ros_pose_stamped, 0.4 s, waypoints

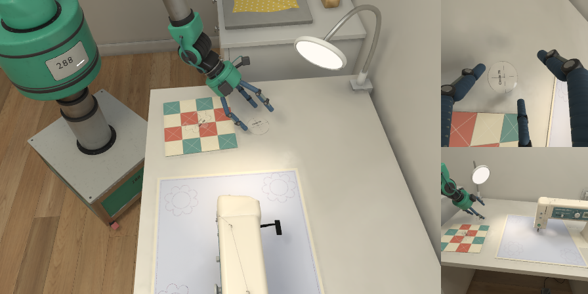R 772 286 62, 63 24 -74, 69 26 67, 106. Camera 1226 -342 951, -42 41 -81, 74 67 -5
pose: {position: {x: 0.7721, y: 0.2856, z: 0.0615}, orientation: {x: 0.530, y: 0.768, z: 0.296, w: 0.204}}
gripper: {position: 0.1063}

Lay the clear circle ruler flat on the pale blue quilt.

pose: {position: {x: 0.7925, y: 0.2925, z: 0.0289}, orientation: {x: 0.530, y: 0.768, z: 0.297, w: 0.204}}
